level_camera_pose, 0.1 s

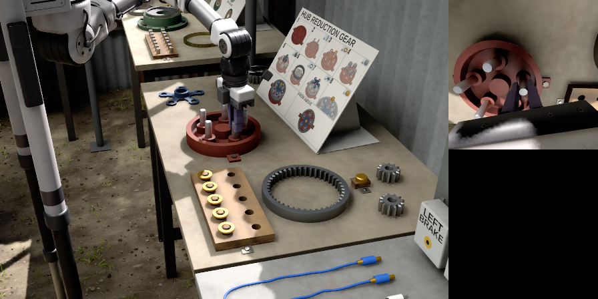R 22 659 1268, 0 100 1, 48 0 -88, 17. Base. Camera 726, -1 50 87, 100 1 0
R505665567500600501548500412017 B500500500

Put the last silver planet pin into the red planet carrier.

R505659566500600501550500413034
